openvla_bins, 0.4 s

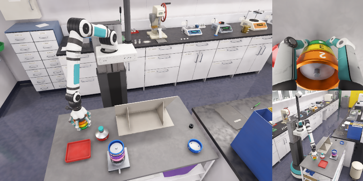R -386 236 1101, 2 79 61, 97 -16 18, 82, tips 0 -49 146, 47 -14 146, 29 40 146, -28 40 146, -46 -15 146. Base. Camera 943, -1 -77 -64

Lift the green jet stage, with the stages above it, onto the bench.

125 137 138 128 128 128 108 128 128 128 128 129 128 128 128 129 128 128 128 127 129 129 128 128 128
